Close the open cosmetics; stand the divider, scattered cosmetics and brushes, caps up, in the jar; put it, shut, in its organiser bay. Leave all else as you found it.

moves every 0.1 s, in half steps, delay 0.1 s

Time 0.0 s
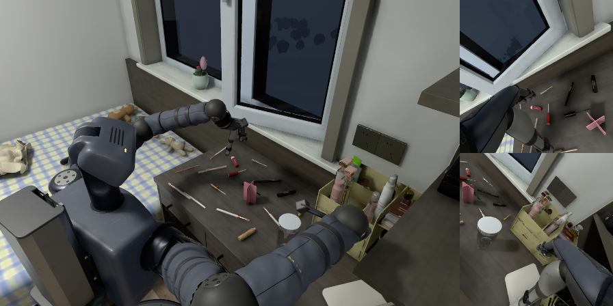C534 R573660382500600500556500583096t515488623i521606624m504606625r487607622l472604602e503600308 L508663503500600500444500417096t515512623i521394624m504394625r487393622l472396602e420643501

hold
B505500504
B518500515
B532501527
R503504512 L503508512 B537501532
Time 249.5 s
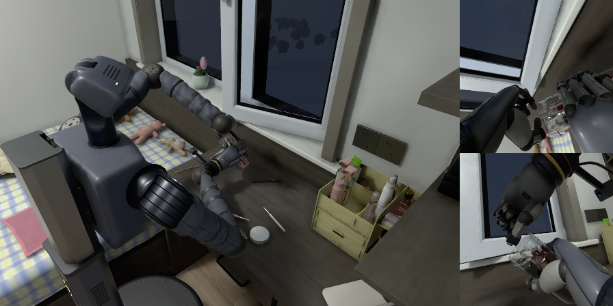C534 R507685531529535589577437501035t515522625i520581627m504563625r487578621l472582609e505696415 L493669537460579547443518420009t518470606i518436608m506456573r490460563l479462557e430600525

Rr500497500 L436502515468544523500r500500502e398478550
Rr500503500 L438514511469552525500l500499501e395492547
L445522506471558524500e400506542
L451528502473562521500e402516537
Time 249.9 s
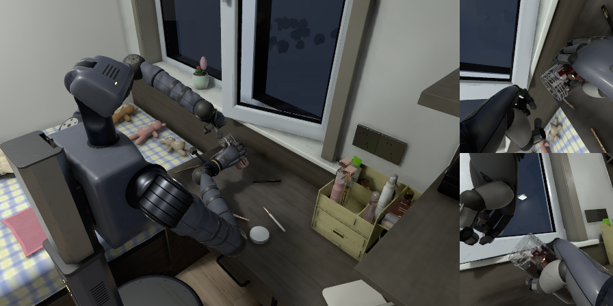C534 R506685531528535589577436501035t515522625i520581627m504563625r487577621l472582609e505696415 L478669540462582543417490444009t518470607i518436608m506457574r490460566l478461559e405597537

Rr500496500 L455534502475564517500e405522529
R500500500r500493499 L458538501476564513500e410530525
Rr500497500 L462536501476564509500e414534520
Rr500504501 L467538500476562504500e421534515
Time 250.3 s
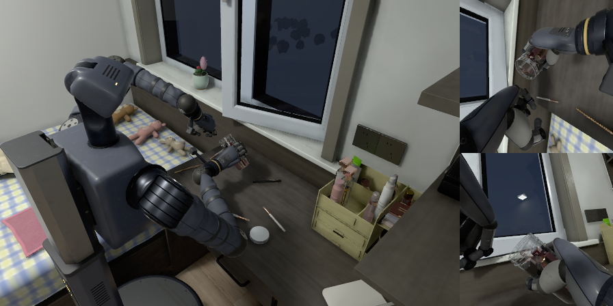C534 R506685531528535589577436501035t515522625i520581627m504563625r487574621l472582609e505696415 L470676540471585543404474486009t518470607i518436608m506457574r490460566l478461560e389601542

Rr500507501l501492501 L473538501474556504500
Rr500504500l501493501 L479534502475552502500
Rr500498499 L485532500473548501500
Rr500492499 L487532500473546501500
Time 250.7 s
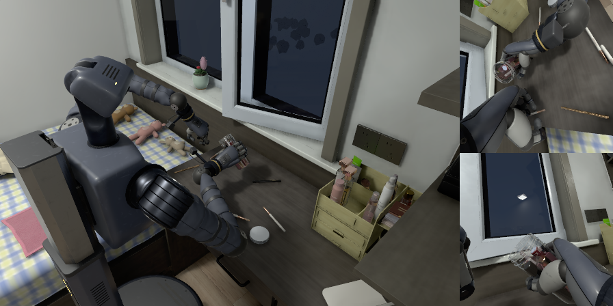C534 R506685531528535589577436501035t515522625i520581627m504563625r487579622l472582609e505696415 L465684540486592536409474533009t518470607i518436608m506457574r490460566l478461560e376609544

L488534501473546501500
Rr500503501 L491538500469546501500
Rr500508501 L496542500464546506500
Rr500505500 L497548501464548508500
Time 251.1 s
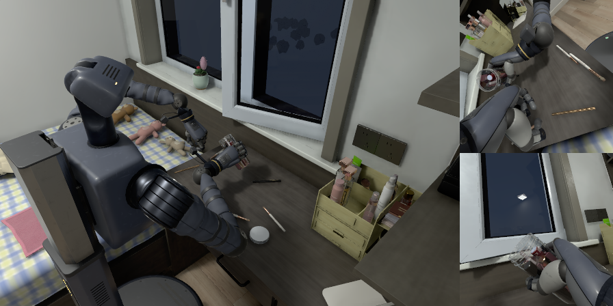C534 R506685531529535589577436501035t515522625i520581627m504563625r487574621l472583609e505696415 L462692540495598518427484566009t518470607i518436608m506457574r490460566l478461560e374620546

Rr500499500 L500548500469540506500
Rr501492499 L501546498478526505500e548538500
L502534496488514503500e529524498
Rr500503500 L499516497e513508500
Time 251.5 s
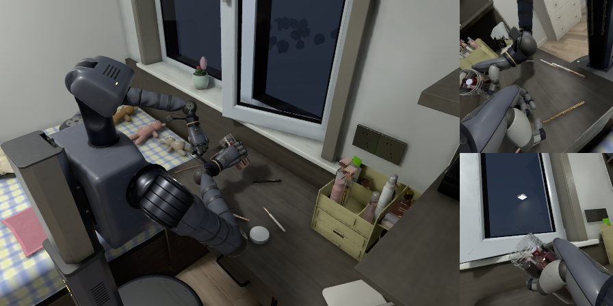C534 R507685531529536589577437501035t515522625i520581627m504563625r488576621l472583609e505696415 L462703539492600496449499586009t518470607i518436608m506457574r490460566l478461560e384631547

Rr499507501 Le500500500
Rr499505500
Rr500498500
Rr501492499
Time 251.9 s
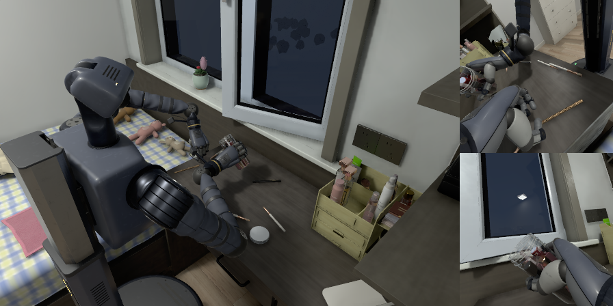C534 R506685531528535589577436501035t515522625i520581627m504563625r487579622l472583609e505697415 L462705539491599494451501587009t518470607i518436608m506457574r490460566l478461560e386632547

Rr501494499
Rr500503500
Rr499508501
Rr499505501
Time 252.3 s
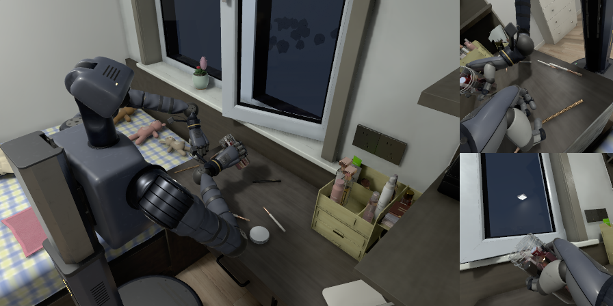C534 R506685531529535589577436501035t515522625i520581627m504563625r488574621l472583609e505696415 L462705539491599495451500587009t518470607i518436608m506457574r490460566l478461560e386632547

Rr500497500
Rr501492499 L502512501500502500500
Rt498531493r500496499 L504534502
Rr500504500 L504548502500502500500
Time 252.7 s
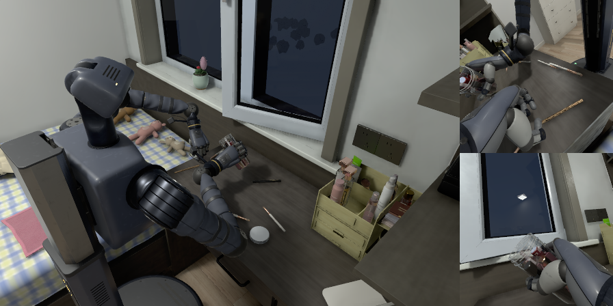C534 R506685531529535589577436501035t515522625i520581627m504563625r488575621l472583609e505696415 L462706539491599495452500588009t518470607i518436608m506457574r490460566l478461560e386633547

Rr500507501 L502548501500504500500
Rt499532492r500504501 L501540503
Rr500495499 L500532500e514510498
Rr500492499 L500522500e505504498
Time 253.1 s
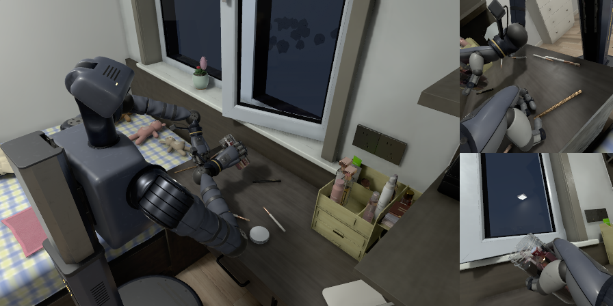C534 R507685531529535589577436501036t515521625i520581627m504563625r488579622l472583609e505696415 L463716539491599495453501589009t518470607i518436608m506457574r490460566l478461560e389639546

Rr500497499
Rr500505501
Rr500507501 Lt499495500i500505500
Rr500503500
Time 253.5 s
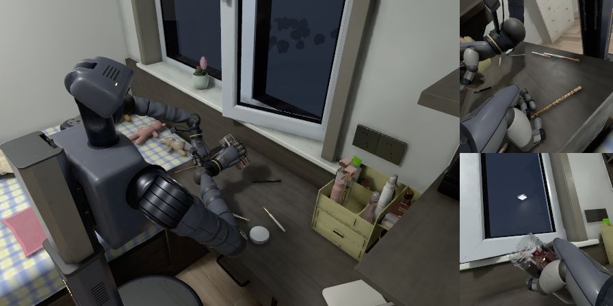C534 R506685531529535589577436501035t515522625i520581627m504563625r488577622l472583609e505696415 L463718539491599495453500589009t518470606i518436607m506457574r490460566l478461560e390639546

Rr500495499
Rr500492499 Li500505500
Rr500497500
Rr500505501 Lt500499500i500504500
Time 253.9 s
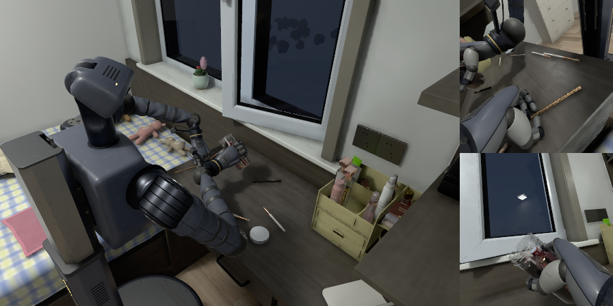C534 R506685531529535589577436501035t515522625i520581627m504563625r488573621l472583609e505696415 L463718539491599495453500589001t517465606i518442607m506457574r490460566l478461560e390639546

Rr500507501 Lt500498500i500504500
Rt499531493r500504500 Lt500497500i500504500
Rr500496499 Li500504500
Rr500492499 Lt501500500i500501500
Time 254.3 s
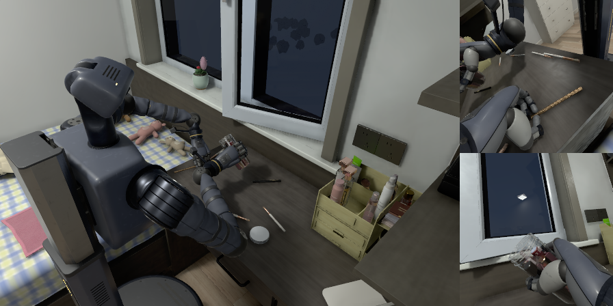C534 R506685531529535589577436501035t515522625i520581627m504563625r488579622l472583609e505696415 L463718539491599495453500589000t517464606i519445607m506457574r490460566l478461560e390639546

Rr500495499 Lt501498498i501502498m500500499r500500499l501500499
Rr500504501 Lm500500497r500500497l501500497
Rt499532492r500507501 Lt500497499i500503499
Rr500504501 Lt500496499m500500497r500500497l500500497
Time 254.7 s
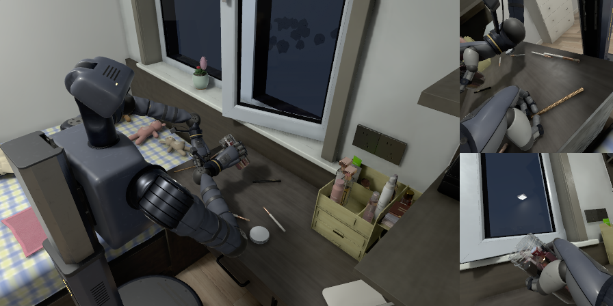C534 R507685531529535589577436501036t515521625i520581627m504563625r488574621l472583609e505696415 L463718539491599495453500589000t518463605i519446607m506457572r490460565l479461558e390639546

Rr500498499 Li500504499m500500497r500500497
Rr500492499 Lt501495498i501505498m500500497l500500498
Rr500496499 Lt501494498m500500497r500499497l500499498
Rr500503501 L500496500t501494497i501506497m500500497l501499498
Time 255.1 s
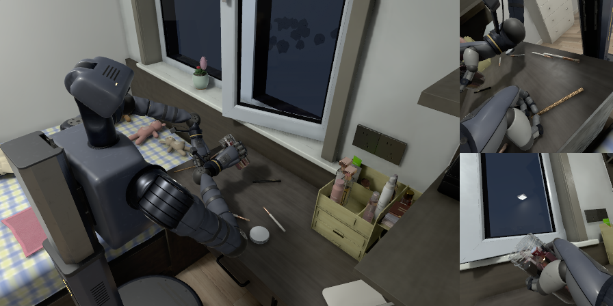C534 R506685531529535589577436501035t515522625i520581627m504563625r488574621l472583609e505696415 L463718539491599495453500589000t517463605i519447607m506456568r490460561l479461555e390639546

Rr500507501 L500484500
Rt499531493r500504500 L500468500t501494497m500500497r500499498l500499498
Rr500498499 L500452500
Rr500492499 L504434502506490501500
